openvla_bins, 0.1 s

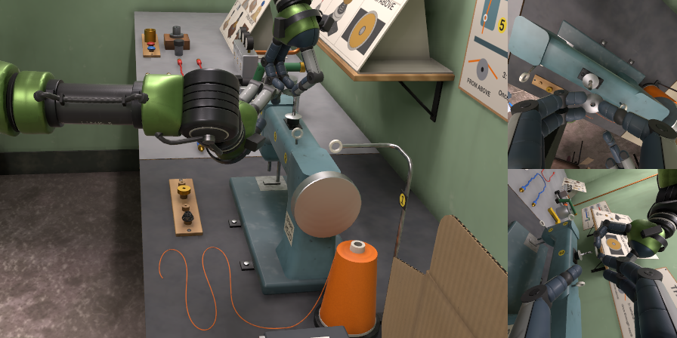R 16 -92 997, 40 -33 86, 26 -85 -45, 29, tips 0 -24 145, 12 23 146, -12 23 146. L 63 -130 1081, -6 90 43, 59 38 -71, 14, tips 0 16 129, 12 -15 130, -12 -15 130. Base. Camera 618, 5 -90 -44

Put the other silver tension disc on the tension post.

128 128 128 128 128 128 60 128 128 128 128 128 128 128 128 128 129 128 130 126 128 127 0 128 128 128 128 128 128 128 128 128 128 128 128
